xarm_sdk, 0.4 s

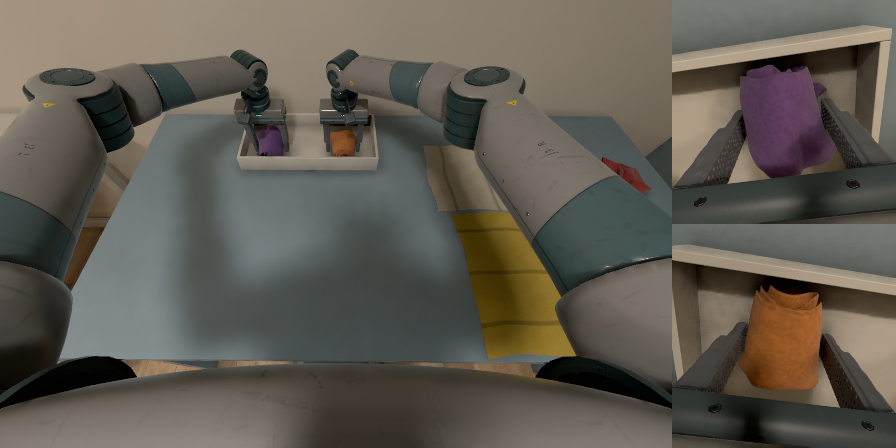R 790 -21 844, 12 0 -99, 0 100 0, 82. L 790 204 844, 12 0 -99, 0 100 0, 83. Base. Head 0 58. Camera 127 1 1449, 53 0 -85, 0 -100 0
right.set_servo_cartesian([789.7, -20.8, 844.3, -179.8, 7.1, 179.7])
right.set_gripper_position(545)
left.set_servo_cartesian([790.0, 204.2, 844.1, -179.9, 7.0, 179.8])
left.set_gripper_position(549)
base.move(0.0, 0.0, 0.0)
head.move(0.0, 58.0)

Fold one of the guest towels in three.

right.set_servo_cartesian([789.3, -20.0, 849.0, -179.8, 7.0, 179.8])
right.set_gripper_position(631)
left.set_servo_cartesian([790.2, 204.4, 848.6, -179.8, 7.0, 179.8])
left.set_gripper_position(628)
base.move(0.1, -0.1, 0.0)
head.move(0.1, 57.9)
